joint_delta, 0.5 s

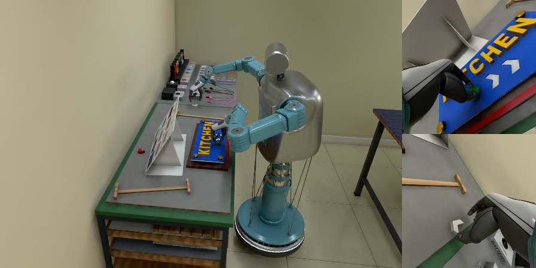R joints 83 88 -89 81 112 -42 -34, 476 -563 887, 1 0 -100, 96 27 1, 35, tips 15 12 124, 15 81 125, 6 43 74. L joints 87 25 -93 133 39 -95 94, 398 31 906, 0 -1 -100, -98 20 -1, 5, tips 15 -32 125, 16 -59 125, 6 -43 74. Torso joints 265. Base. Camera 649 1515 1820, -9 -86 -50, -100 9 2

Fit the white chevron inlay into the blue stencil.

R469484487481529535470490t500506500i500493500m500500500 L516498525510532480497520t501513499i500484500m500500499 B500500500
